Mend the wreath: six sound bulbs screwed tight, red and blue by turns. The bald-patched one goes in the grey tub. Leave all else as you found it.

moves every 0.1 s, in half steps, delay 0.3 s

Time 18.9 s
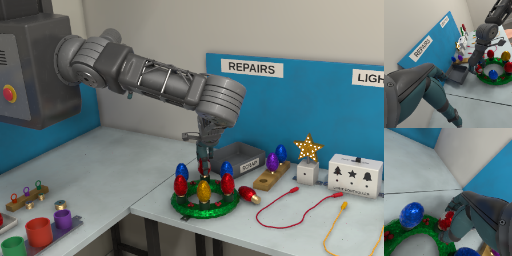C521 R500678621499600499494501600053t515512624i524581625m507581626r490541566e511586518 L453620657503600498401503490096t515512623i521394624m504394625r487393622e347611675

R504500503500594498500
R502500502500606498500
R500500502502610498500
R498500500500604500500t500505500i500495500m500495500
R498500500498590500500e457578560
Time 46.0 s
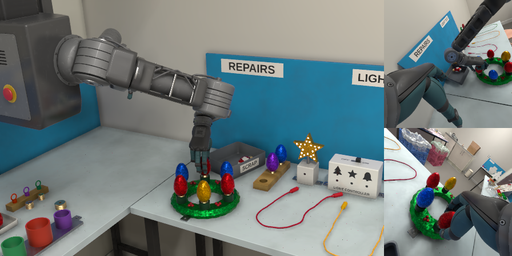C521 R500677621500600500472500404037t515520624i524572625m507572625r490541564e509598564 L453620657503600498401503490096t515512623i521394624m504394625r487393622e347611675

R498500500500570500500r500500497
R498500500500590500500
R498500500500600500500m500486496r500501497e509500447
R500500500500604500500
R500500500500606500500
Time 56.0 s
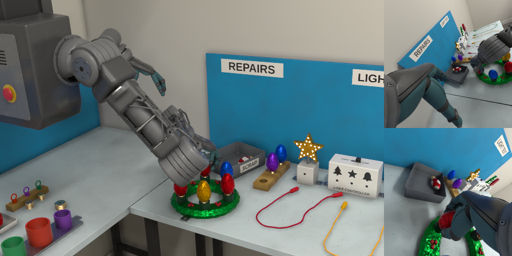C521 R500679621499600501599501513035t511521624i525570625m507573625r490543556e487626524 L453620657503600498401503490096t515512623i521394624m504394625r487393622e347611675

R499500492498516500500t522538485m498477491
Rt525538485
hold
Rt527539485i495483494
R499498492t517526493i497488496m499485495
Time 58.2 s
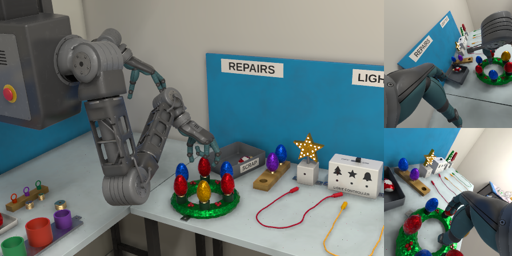C521 R499663600499600501592501461063t515507624i524586625m506586626r490540566e449644530 L453620657503600498401503490096t515512623i521394624m504394625r487393622e347611675

R496534453500504500500t501506500i500497500m500497499
R500546476t500503500i500497500m500497499
R501552492t500508500i500496500m500495499e491492484
R500550498t500503500m500497500e495496493
R500540500t500504500i500495500m500496501e496498497
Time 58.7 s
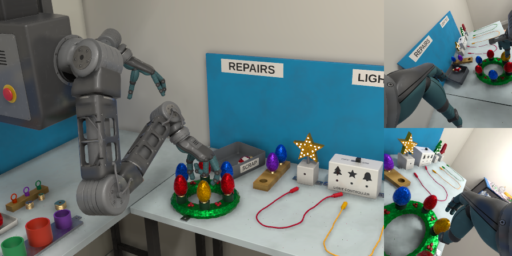C521 R498668579500600501589500455056t515512624i524583625m506583625r490540566e438639510 L453620657503600498401503490096t515512623i521394624m504394625r487393622e347611675

R498526502t500503500i500495500m500496501
Rt500504500i500495500m500495500
R500504500t500504500i500495500m500495500
Rt500504500i500495500m500495500
Rt500501500i500499500m500499500
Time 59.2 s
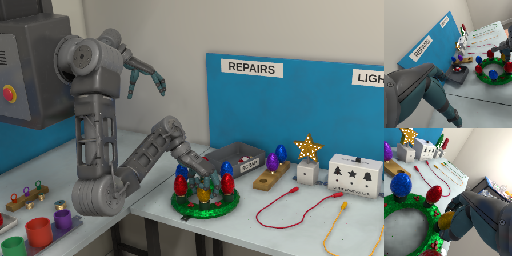C521 R498678579500600500589500455045t515517624i524577625m506578626r490540566e436638507 L453620657503600498401503490096t515512623i521394624m504394625r487393622e347611675

Rt501512498i499495499m500495498r500500499
R500500500500492500500t502526493i499489497m499489496r500500497
R500500498500480500500t504538487i498482495m499483494
R502498498500458500500t504538487i498481495m499482494r500500497
R502498498498436500500t503538485i498479494m500481493r500500497e538446419
R502498498500414500500t500538485
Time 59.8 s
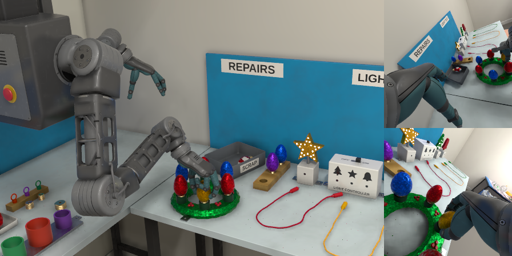C521 R498679579500600500590500457037t515520624i524573625m506573625r490540565e436637507 L453620657503600498401503490096t515512623i521394624m504394625r487393622e347611675

R504498501500396500500t495538486m501484494r500500497e582392392
R502498502500388498500t493537486
R502498502500388498500t493538485r500501497e620358428
R502498500500396500500
R502498500500406502500e604384486
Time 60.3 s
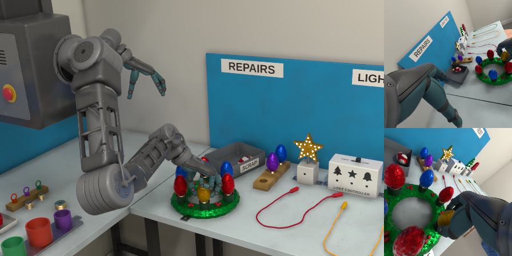C521 R498679578499600500600501508034t523522624i524572625m505570625r490540560e447621486 L453620657503600498401503490096t515512623i521394624m504394625r487393622e347611675

R502500500500416500500t499537486m501481493r500501499e561428499
R502498500500428500500e528466501
R504498501500438500500e516486503
R504500501502442500500i496481495r500501499e521488508
R504498501500440500500e534484514
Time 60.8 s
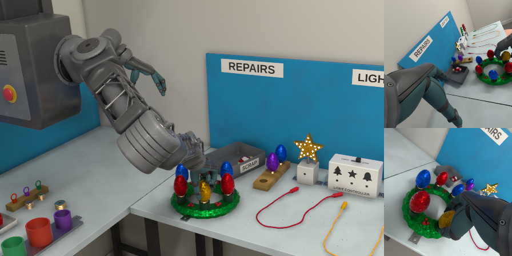C521 R498679578500600499547501588035t515522624i525571625m506572625r490542557e473590476 L453620657503600498401503490096t515512623i521394624m504394625r487393622e347611675

R504498501500436500500e537490519
R504498501500434498500e527510521
R504498501500428498500t503538486e512536522
R504498501500410500500e522548536
R504498503500398500500
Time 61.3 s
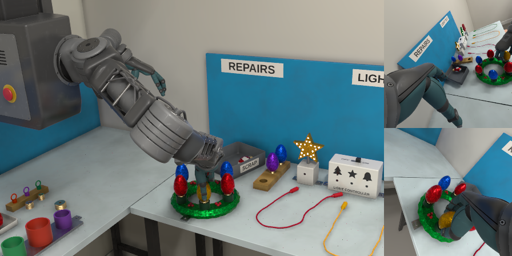C521 R498678577500600500492500600035t514522624i525571625m507573625r490543556e480587479 L453620657503600498401503490096t515512623i521394624m504394625r487393622e347611675

R502498502500394500500
R502498502498400500500e582486577
R502498502498408500500e567490573
R502498502500416500500
R502498502500416500500
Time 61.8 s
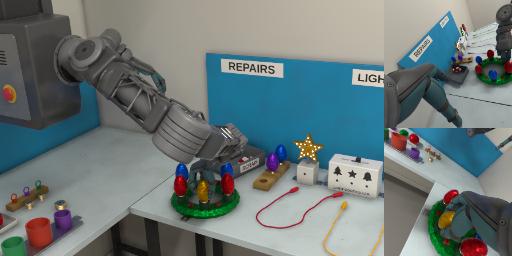C521 R498678577500600501422500562035t514521624i525571625m507572625r490543556e491592490 L453620656503600498401503490096t515512623i521394624m504394625r487393622e348611675

R500500502498406500500
R500500502498400498500
R500498502498408498500
R500498502498426500500t501524493i498488497m500488496
R500500502498450500500t500504500i500498500m500498500
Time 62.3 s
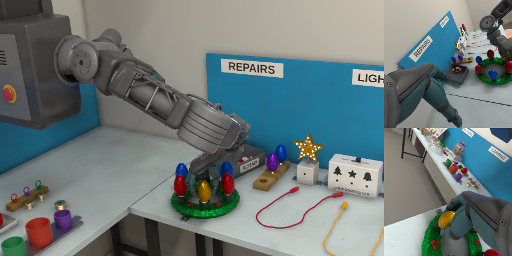C521 R499678578500600501401500485035t515521624i525571625m507572625r490543556e501597506 L453620657503600498401503490096t515512623i521394624m504394625r487393622e348611675

R500500502500474500500t500498500i500502500m500502500
R500500500500500500500t499497500i500504500m500504500
R500500500500524500500t499492500i499507500m500508500r500499502
R500500500500550498500t499490500i499510500m500510500r500499505
R500500498500572500500t500494500i499505500m500504500r500497506
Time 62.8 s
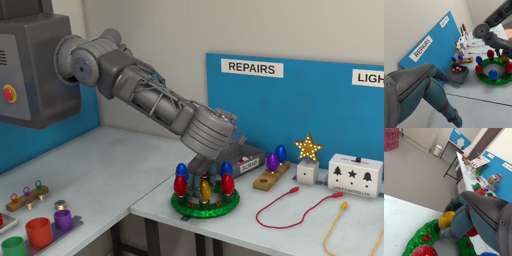C521 R499678578500600500425500434039t515519625i525573626m506574626r490543556e502604514 L453620657503600498401503490096t515512623i521394624m504394625r487393622e347611675

R500500498500592500500t501499500r500498506
R500498500500598500500t501502500r500499505
R500498500500582500500
R500500500502568502500r500500502e505438470
R500500502502562502500e499450471
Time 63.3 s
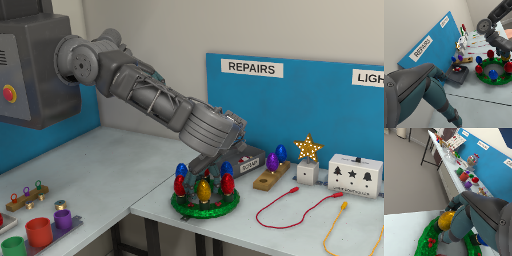C521 R499678578500600500402500479056t515511625i524582626m507582625r490540562e502598507 L453620657503600498401503490096t515512623i521394624m504394625r487393622e347611675

R498500502502566500500r500500501e466494451
R498502502502572500500e436528434
R498502498500580500500
R502500498500590500500
R502500498500598500500e400534434
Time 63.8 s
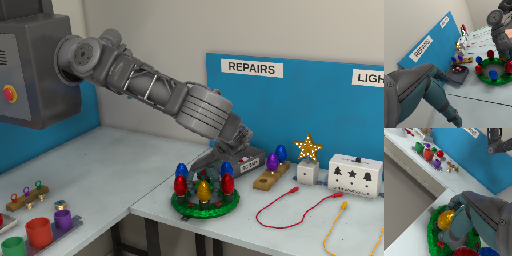C521 R499678578500600500411500546054t515512625i524581625m507581625r490540566e499586496 L453620657503600498401503490096t515512623i521394624m504394625r487393622e347611675

R498500498500600500500e394538443
R496500501500596500500e398540458
R500500502500594498500e381560473
R500500502502596498500
R498500502502596500500
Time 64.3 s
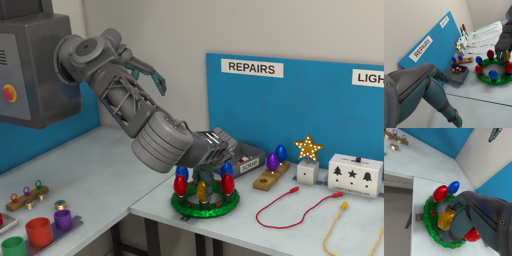C521 R499678577500600500475500597054t515512625i524581625m507581625r490540566e476595479 L453620657503600498401503490096t515512623i521394624m504394625r487393622e347611675

R500500502500596500500
R501500504498596500500e357592577
R497502504500602500500e406564573
R500502502500606500500e450552564
R502500502500608500500e491550563
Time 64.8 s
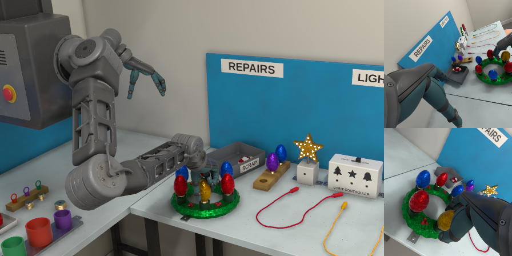C521 R499678578500600500558500582054t515512625i524581625m507581625r490540566e437617482 L453620657503600498401503490096t515512623i521394624m504394625r487393622e347611675

R500500502500608500500t500505500i500495500m500495500e525550563
R500500502498596500500e545546559
R500500502498580500500i500495500m500495500e550538553
R500500500498556502500t500504500i500495500m500495500e546524537
R500502500498534502500t500504500i500494500m500495500e539512519
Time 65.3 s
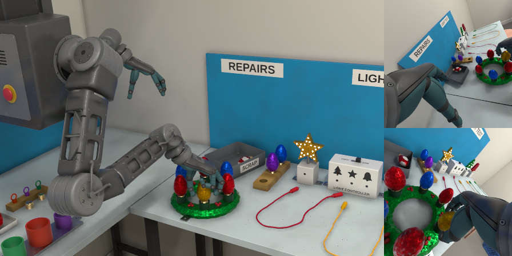C521 R498678578500600501600500499052t515513625i524580626m507580625r490540566e426632499 L453620657503600498401503490096t515512623i521394624m504394625r487393622e347611675

Rt500499500i500494500m500495500
R500500500500504500500i500494500m500498500
Rt501510499i499497499m500497499
Rt503526494i498491497m499490496r500500497
R500502502500498502500t504539488i498484495m499484494
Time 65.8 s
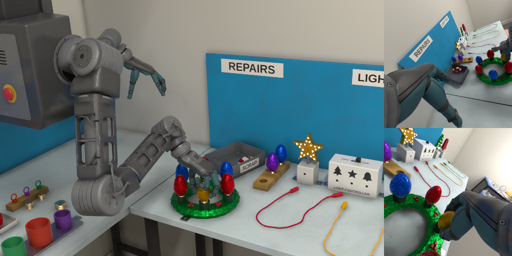C521 R498678578500600500589500455040t514517625i524572626m507573626r490540566e436637507 L453620657503600498401503490096t515512623i521394624m504394625r487393622e347611675

R500500500500490500500t504536488i498483495r500500497
R500500498500478500500t503534489i498482495m500483494r500500497
R500500498498456500500t503532490i498483496e526466444
R502498498498434500500t502528492i498485496m500486495r500500497
R502500498500412500500t502531491i498484496m499485495r500501497
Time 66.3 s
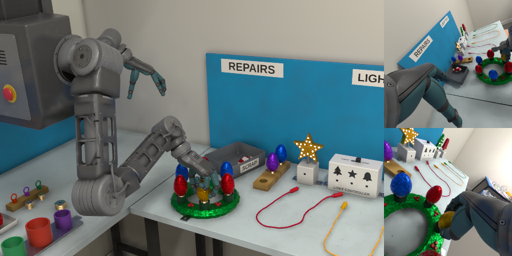C521 R498678578500600500590500457036t515520624i524571625m506572625r490540563e436637506 L453620657503600498401503490096t515512623i521394624m504394625r487393622e347611675

R502500498500396500500t502531491i498485496e580390392
R500500498500390500500t502530491r500501497
R500500498500390500500m500486495e620356430
R500500498500390500500e615362459
R500500498500392502500r500501499e596386484
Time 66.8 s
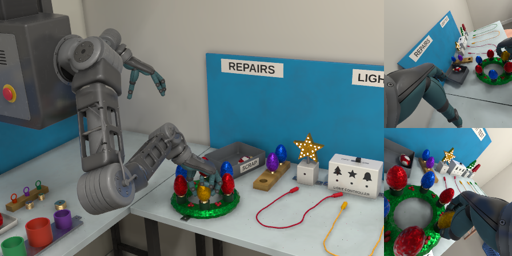C521 R498678578500600500598500521036t515520624i524571625m506571625r490541559e448620485 L453620657503600498401503490096t515512623i521394624m504394625r487393622e347611675

R500500498500410500500e559432500
R500500498500430500500e528472503
R500500498500440500500e521488508
R502500498500440500500e530486513
R502500498500436500500t501529491r500501500e541482519
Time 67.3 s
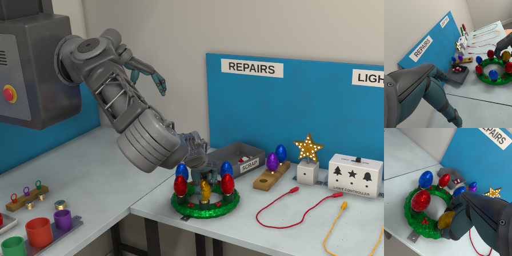C521 R499678578500600500540501592036t516520624i524571625m506571625r490542556e473590476 L453620657503600498401503490096t515512623i521394624m504394625r487393622e347611675

R502500498500434500500e539494523
R502500498500432500500e521524522
R502500498500416500500e515550531
R502500498500400500500e544536550
R502500500500394500500
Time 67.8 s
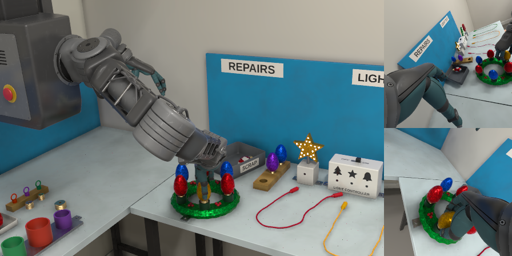C521 R499678578500600500484500599036t515520624i524571625m506571625r490543556e481587479 L453620657503600498401503490096t515512623i521394624m504394625r487393622e347611675

R502500500498398498500
R502500500498408498500
R502500500498418500500
R502500500498424500500
R502500500498414498500
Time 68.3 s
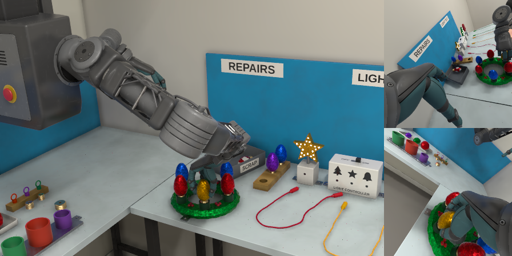C521 R498678578500600501414500552036t515520624i524571625m507571625r490543556e495591493 L453620656503600498401503490096t515512623i521394624m504394625r487393622e348611675

R502500500500402498500
R502500500498404498500
R502500500498416498500t501525493i498488497m499488496
R502500502498438498500t500511498i499495499m500495499
R502500502498462498500t500499500i500501500m500501500
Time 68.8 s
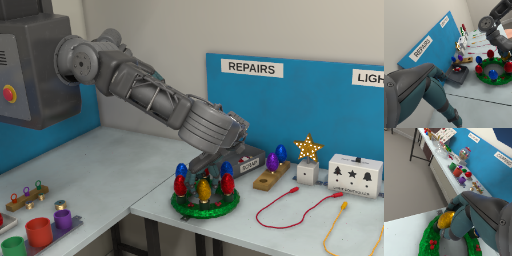C521 R498677578500600501403500475036t515520624i524571625m507571625r490543556e502598507 L453620657503600498401503490096t515512623i521394624m504394625r487393622e348611675

R502500502498488498500t500497500i500503500m500503500
R502500500500512500500t500496500i500504500m500504500
R500500500500538500500t500492500i500509500m500509500r500498504
R500500500500562500500t500495500m500507500r500499505
R500500498500584500500i500504500m500504500r500499505
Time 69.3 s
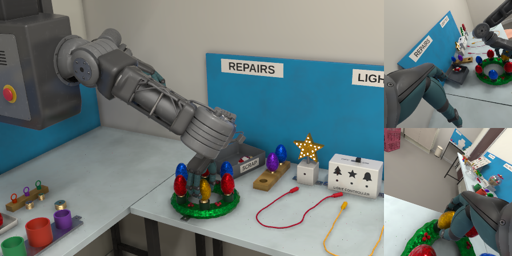C521 R498677578500600500425500434040t515518624i524573625m506574625r490543556e503603514 L453620657503600498401503490096t515512623i521394624m504394625r487393622e348611675

R500500498500598500500t500501500r500499505
R500500500500590500500r500499504
R500500502502570500500r500499504e506434467
R500500502502558500500
R500500502502556500500e495456471
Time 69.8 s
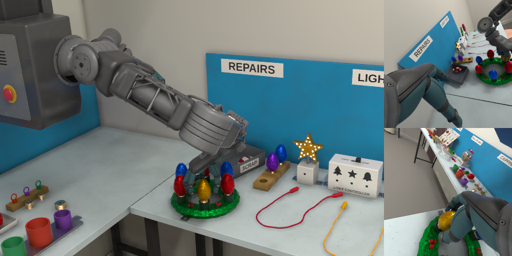C521 R499677578500600500401500489054t515512624i524581625m506581625r490542562e502596506 L453620657503600498401503490096t515512623i521394624m504394625r487393622e347611675

R498500502502564500500e460506448
R496500499500572500500
R499502496500578500500
R502500498500588500500
R502500498500598500500e396542433
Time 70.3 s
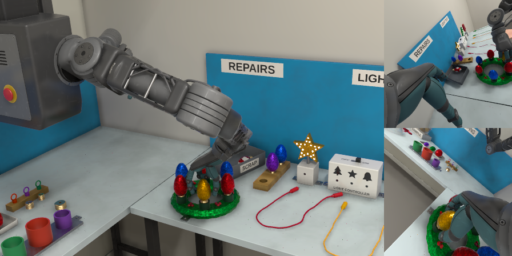C521 R499677578500600500412500548053t515513624i524581625m506581625r490541566e500585496 L453620657503600498401503490096t515512623i521394624m504394625r487393622e347611675

R500500498502600500500e374562443
R498500500502598500500e367568459
R499500504500596500500e367574481
R501500504500594500500
R500500502500594498500e333602536
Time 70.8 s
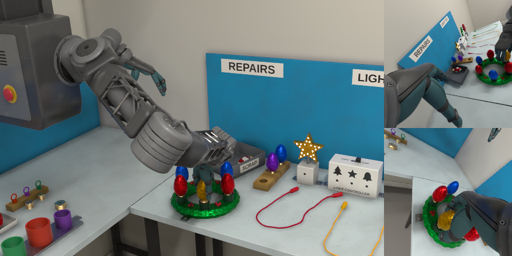C521 R499677577500600500476500597053t515513624i524581625m506581625r490541566e475596479 L453620657503600498401503490096t515512623i521394624m504394625r487393622e348611675

R498500500500596498500
R498502502500598500500e363582578
R499502504500602500500e417556569
R502500500498606500500e461546562
R500500502500608500500e495548562
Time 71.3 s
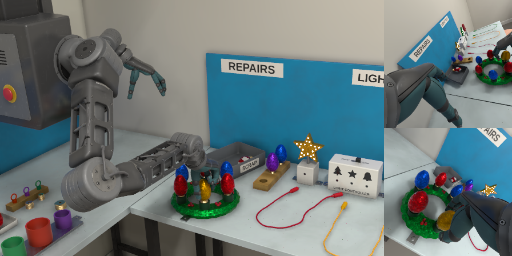C521 R498677578500600500559500581053t515513624i524581625m506581625r490541566e434619484 L453620657503600498401503490096t515512623i521394624m504394625r487393622e348611675

R500500502500606500500t500505500i499495500m500495500e526548561
R502500502498594500500e545544559
R502500500498578500500t500505500i500495500m500495500e552534550
R500502500498554500500t500504500i500495500m500495500e547522533
R500502500498532502500t500499500i500495500m500495500e540512517
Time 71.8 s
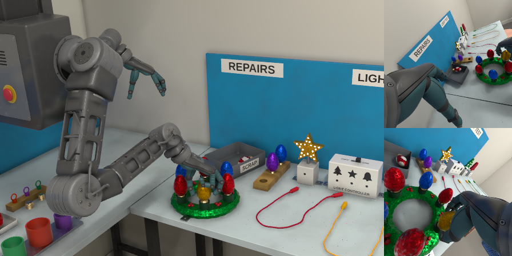C521 R498678578500600501600500497051t515514624i524580625m506580625r490541566e424633501 L453620657503600498401503490096t515512623i521394624m504394625r487393622e348611675

Ri500495500m500495500
Ri500495500m500500499
Ri500495500m500501500
R498500500500500500500t501508499i500497499m500496499
Rt502518497i499492498m500491498r500500497
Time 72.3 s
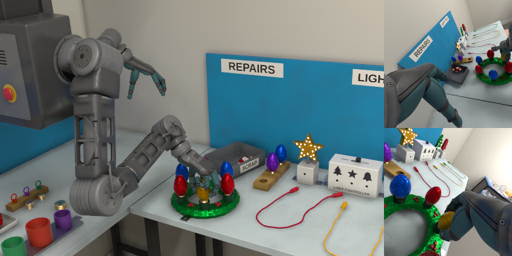C521 R499677578500600500589500455041t514516624i524572625m506573626r490541566e434638508 L453620657503600498401503490096t515512623i521394624m504394625r487393622e347611675

R498502500500498500500t502527494i498488497m500487496
R500500500500490500500t501519496i498490497m500490497r500500497
R500500500500476500500r500500497
R500500498500454500500
R500500498500430500500i499490498r500500497e542444412
R500500498498410500500r500500497
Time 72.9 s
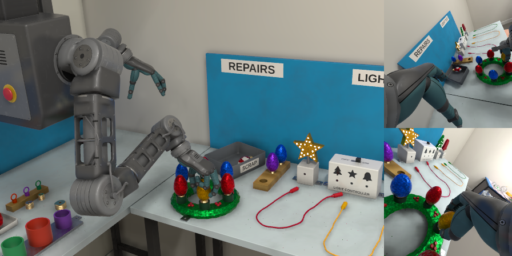C521 R498677578500600500590500457036t515519624i524570625m507571625r490541563e434637507 L453620657503600498401503490096t515512623i521394624m504394625r487393622e347611675

R500500498498396500500t500521495i499489497m499489496e584390391
R500500498500390500500t500524494i499488497m499488496r500501497
R500500498500390500500t500527493i498486497m499487496
R498500498500390500500e615364459
R498500498500394502500i498486496r500501499e602382485
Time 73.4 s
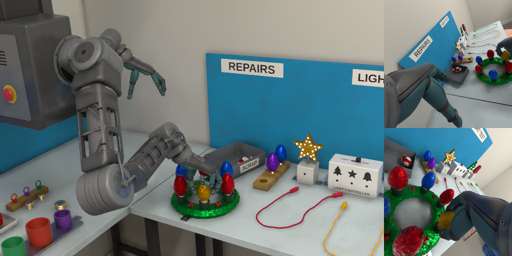C521 R499677578500600500599500513036t516519624i524570625m507571625r490541559e447620485 L453620657503600498401503490096t515512623i521394624m504394625r487393622e348611675

R500500498500412502500e563430499
R502500498500432500500e532470506
R503500496500440500500e523486508
R503500496500438500500e532486514
R503500496500436500500e543482520
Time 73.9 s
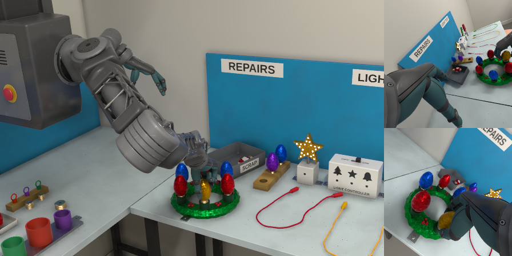C521 R498677578500600499544501590036t516520624i524570625m505571625r490542556e473590475 L453620657503600498401503490096t515512623i521394624m504394625r487393622e347611675

R505500497500434500500e537498523
R505500497498426500500e520530524
R504500499500410498500t499526493m500486495r500501500e520550536
R504500499500398500500
R504500501500396500500
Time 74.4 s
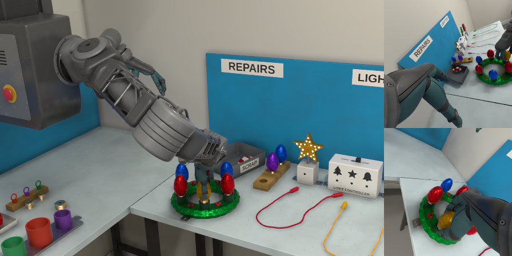C521 R498677578500600500482500598036t516520624i524570625m505571625r490542556e481587479 L453620657503600498401503490096t515512623i521394624m504394625r487393622e347611675

R504500501498398500500
R504498499498406500500e563498570
R506496499498412500500e525542555
R504496501500410498500e509562554
R504496503500400498500
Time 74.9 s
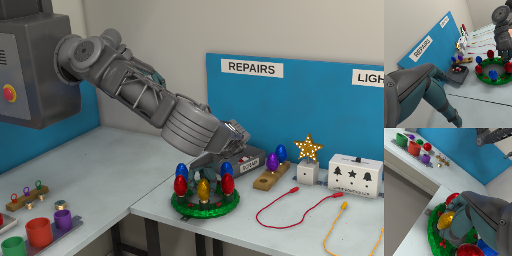C521 R498677578500600500413500549036t515519624i524570625m506571625r490543556e496590494 L453620656503600498401503490096t515512623i521394624m504394625r487393622e347611675

R504494503498400500500
R504494503498410500500
R504492503498428498500
R502494502498452498500e512500524
R502496500500474500500
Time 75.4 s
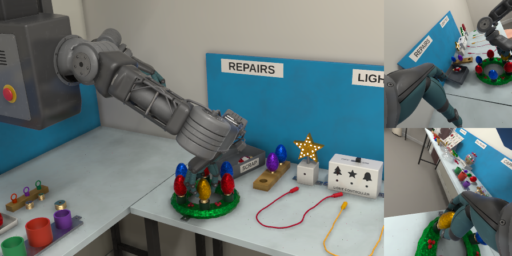C521 R498677577499600501406500465036t515519624i524570625m506571625r490543556e501601508 L453620657503600498401503490096t515512623i521394624m504394625r487393622e348611675

R502498500500490500500t500519496i499491498m500489497
hold
Rt500518496m500490497
hold
R502498500
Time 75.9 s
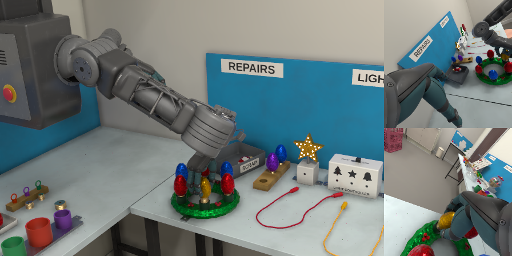C521 R499675578499600500427500432036t513519624i524570625m506571625r490543556e503603514 L453620657503600498401503490096t515512623i521394624m504394625r487393622e347611675

R502492500
R502480502500502500500
R503462505500510500500
R509442508500524498500e514462488
R516422511500542500500e518444481
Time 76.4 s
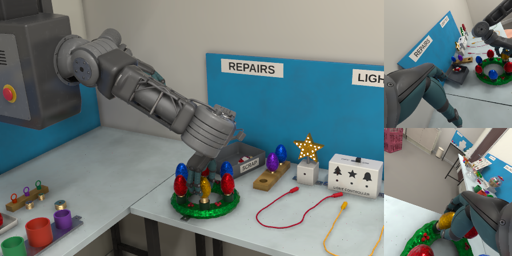C521 R499675578500600500427500432036t513519624i524570625m506571625r490543556e503602514 L453620657503600498401503490096t515512623i521394624m504394625r487393622e347611675

R527416519500556500500t502520496m500489496
R541426532500566500500t503523495i498490498m500488496
R555448546500570502500t503526493i498488497m500486495
R573474559502570502500t503527493
R584490567502570500500
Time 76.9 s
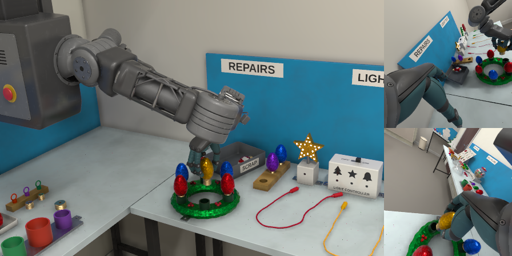C521 R502658581501600500410500456036t513519624i524569625m506571625r490543556e506592511 L453620657503600498401503490096t515512623i521394624m504394625r487393622e347611675

R587498570500570500500t503524494i499489497m500487495
R589500570500570500500t503527493i498488497m500486495
R589502572500570498500
R587506570500570498500t503527493i498488497
R582514567500570498500
